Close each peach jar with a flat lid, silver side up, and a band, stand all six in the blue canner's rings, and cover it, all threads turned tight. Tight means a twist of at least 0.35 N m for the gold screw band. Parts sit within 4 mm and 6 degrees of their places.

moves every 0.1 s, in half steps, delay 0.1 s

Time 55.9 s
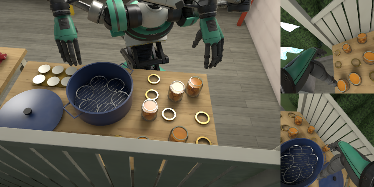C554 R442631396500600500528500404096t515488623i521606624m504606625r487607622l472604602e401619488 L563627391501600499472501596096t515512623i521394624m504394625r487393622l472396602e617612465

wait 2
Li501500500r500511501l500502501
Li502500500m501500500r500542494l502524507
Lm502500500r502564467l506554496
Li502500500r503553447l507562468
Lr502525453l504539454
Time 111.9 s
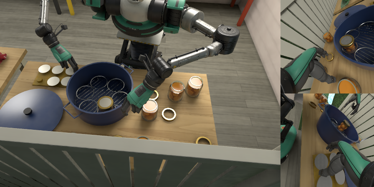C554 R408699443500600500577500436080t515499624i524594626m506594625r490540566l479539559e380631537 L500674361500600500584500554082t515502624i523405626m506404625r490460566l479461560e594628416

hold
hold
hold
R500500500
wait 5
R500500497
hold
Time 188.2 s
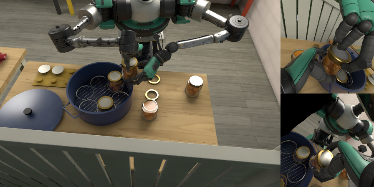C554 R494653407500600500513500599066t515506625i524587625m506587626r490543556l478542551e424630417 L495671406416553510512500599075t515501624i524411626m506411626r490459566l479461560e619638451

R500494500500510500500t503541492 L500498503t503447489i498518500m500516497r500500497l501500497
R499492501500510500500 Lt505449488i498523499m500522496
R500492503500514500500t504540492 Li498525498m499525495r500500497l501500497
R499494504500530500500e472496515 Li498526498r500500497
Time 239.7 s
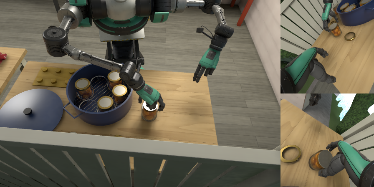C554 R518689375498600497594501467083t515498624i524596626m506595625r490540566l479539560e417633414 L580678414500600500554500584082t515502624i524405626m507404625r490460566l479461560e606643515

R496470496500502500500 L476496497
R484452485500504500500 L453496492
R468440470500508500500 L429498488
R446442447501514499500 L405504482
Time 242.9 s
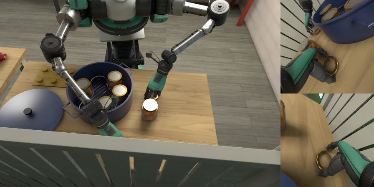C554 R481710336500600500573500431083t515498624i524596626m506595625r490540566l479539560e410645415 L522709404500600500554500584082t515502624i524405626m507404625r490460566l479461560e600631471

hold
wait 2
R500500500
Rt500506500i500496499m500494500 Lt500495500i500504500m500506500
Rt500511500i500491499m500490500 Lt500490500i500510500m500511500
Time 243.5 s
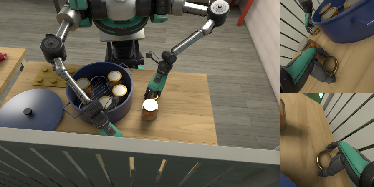C554 R481710336500600500573500431081t515499624i524595626m506595625r490540566l479539560e410645415 L522709404500600500554500584080t515501625i524406626m507405625r490460566l479461560e600631471

Rt500505500i500498500m500499500 Lt500496500i500501500m500502500l500500499
Rt500506500i500498500m500497500r500500499l500500499 Li500499500m500501500
Rt500509501i499497501m500495500r500500497l500500497 Lt500498500i499500500m500501500
Rt500512500i499494500m500493500l501500497 Lt500493500i500505500m499505500r500500499l500500499
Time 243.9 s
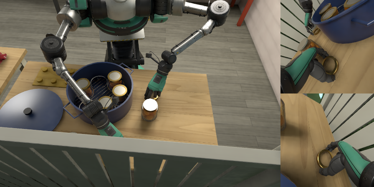C554 R481710336500600500573500431070t515506624i524590625m506591625r490540565l479539559e410645415 L522709404500600500554500584072t515497625i524409626m507410625r490460566l479461559e600631471

Rr500500497 Lt500488500i500507500m499507500r500500497l500500497
Ri500495500m500493499r500500497l501501497 Ll501500497
Lt500488500i499506500m500507499r500500497
Rr500500497 Lm500507499r500500497l501499498
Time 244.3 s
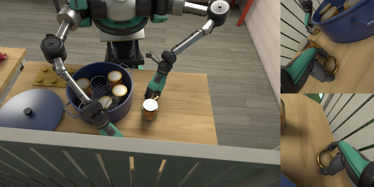C554 R481710336500600500573500431068t515506625i524589625m506590625r491540561l479540555e410645415 L522709404500600500554500584068t515495624i524412626m506412625r490460562l479461556e600631471

Rt500511500m500493500r500500497l500500498 Ll501499498
Lr500500497l500500498
R497492500r500501497l500500498 L500492500r500500497l500500498
R497482500 L500482500
R490458499500498500500l500501498 L500460500r500499497l500499498
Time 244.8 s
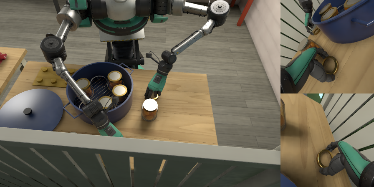C554 R481710336500600500573500431068t515506625i524589625m506589625r491541558l479540553e409645415 L522708404500600500554500584068t515495624i523412625m506412625r490460559l479460553e601631471

R477434498500492500500r499501499 L500436500
R460412496500486500500e472466507 L500412497
R443404493500482500500e468464508 L498398493
R429404491500480500500r500501499l500501499e466468510 L495402479r499499499l500499499
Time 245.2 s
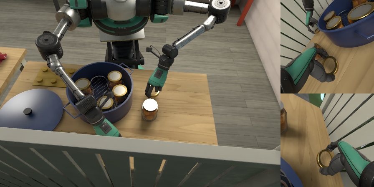C554 R475696335500600500577500436068t515506625i524589625m506589625r490542557l479541552e404638416 L522694404500600499554501584068t515495624i523412625m506412625r490459557l479459552e601626475

R416420490500478500500e469478510 L493420461
R403440486500478500500 L489442432
R391460485500478500500 L487466408r500498499
R388482485503478500500 L487486403e458480431
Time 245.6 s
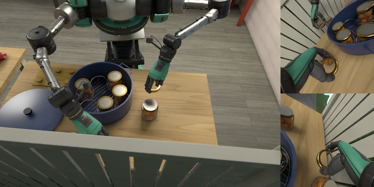C554 R457680333500600499586500449068t515506625i524589625m506589625r490542556l478542551e398636418 L521679394500600500554500584068t515495624i523412625m506412625r490458556l478458551e597620467

R398492486501480499500 L487494408
R422498490500484500500 L491494428
R447500495499490501500 L494498453
R473500499 L498498473
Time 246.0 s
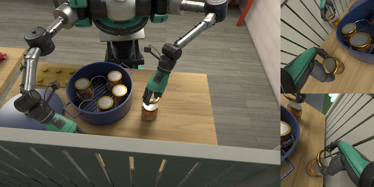C554 R438679330501600500592499460068t515506625i524589625m506589625r490542556l478542551e398636418 L518678377500600500554500584068t515495624i523412625m506412625r490457556l478458551e589619457

R489500500
hold
hold
hold
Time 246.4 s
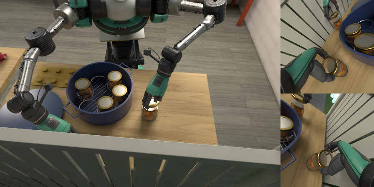C554 R436679330500600500592500461068t515506625i524589625m506589625r490542556l478542551e398636418 L518678374500600500554500584068t515495624i523412625m506412625r490457556l478458551e589619456

hold
R501498501500498500500
hold
hold
hold
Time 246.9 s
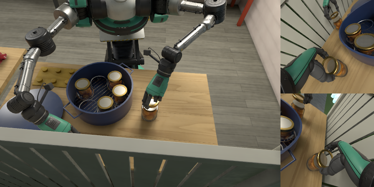C554 R436679330500600500592500462068t515506625i524589625m506589625r490542556l478542551e398636418 L518678374500600500554500584068t515495624i523412625m506412625r490457556l478458551e589619456

hold
hold
L501500501
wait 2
L499500501
hold
R500500500
R499506501 L500506500
R500514503 L500516500
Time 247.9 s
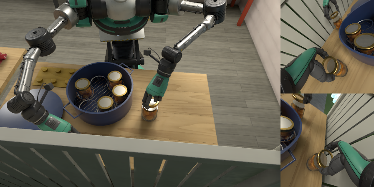C554 R436679330500600500592500462068t515506625i524589625m506589625r490542556l478542551e398637418 L518678374500600500554500584068t515495624i523412625m506412625r490457556l478458551e589619456

R499524504 L497526500
R499528504 L497528500
R499526501 L497526500
R499520501 L500520500
